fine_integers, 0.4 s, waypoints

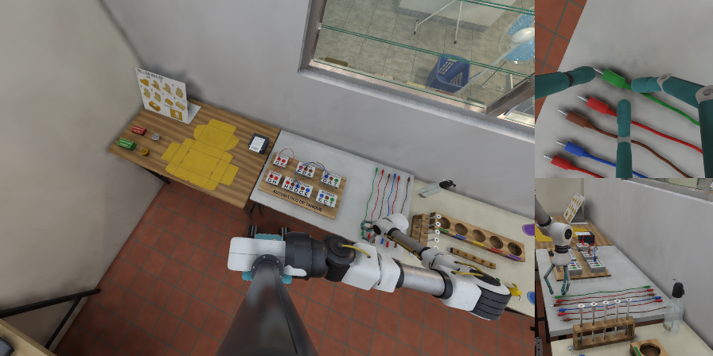R 178 -588 34, -4 1 -100, 94 -33 -4, 34, tips 0 -40 200, 13 8 199, -13 8 200. Base. Camera 27 -9 1207, 36 3 -93, 8 -100 -1
17751,-58827,3364,-25326,-18047,410,3436,0,-4001,19991,1321,799,19910,-1307,793,19994,0,0,0

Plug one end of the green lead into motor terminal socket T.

17897,-58771,1382,-25325,-18056,404,3447,0,-3945,19995,1292,891,19919,-1298,798,19988,-2,-5,-1
